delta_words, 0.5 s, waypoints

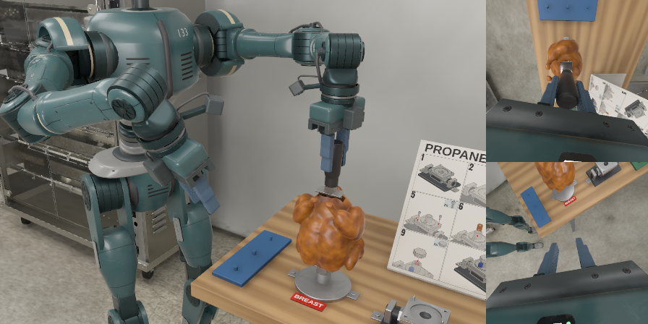R -59 338 671, 37 88 29, 62 0 -79, 34. L 176 344 845, 1 100 1, 72 -1 69, 32. Base. Camera 1468, 0 38 93, 100 -1 0

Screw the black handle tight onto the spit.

R right 0 tipaway 0 L up 1 away 1 cw 2 open 22 B500500500
